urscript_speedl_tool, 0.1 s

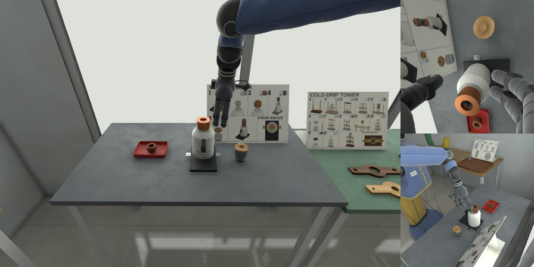R 86 357 699, -2 97 26, -19 25 -95, 80, tips 0 -52 176, 15 50 178, -15 50 178. Base. Camera 585, 0 54 84, 100 0 0

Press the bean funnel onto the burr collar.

speedl(in_tool([0.104, 0.057, 0.062, 0.36, 0.02, -1.72]), a=5)
rq_move(121)
set_thumb([0.000, 0.000, 0.000])
set_index([0.000, 0.000, 0.000])
set_middle([0.000, 0.000, 0.000])
set_base([0.000, 0.000, 0.00])
